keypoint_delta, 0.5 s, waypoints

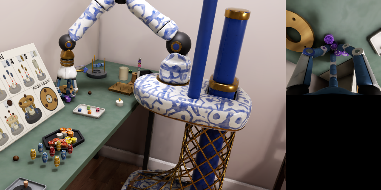R -301 600 1351, 0 100 0, 3 0 -100, 21, tips 0 -17 146, 17 10 146, -16 8 146. Base. Camera 1405, 4 39 92, 99 -10 0

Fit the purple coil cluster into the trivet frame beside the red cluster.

R500476500500500485499500515t500507497i490494495m509495496 B500500500
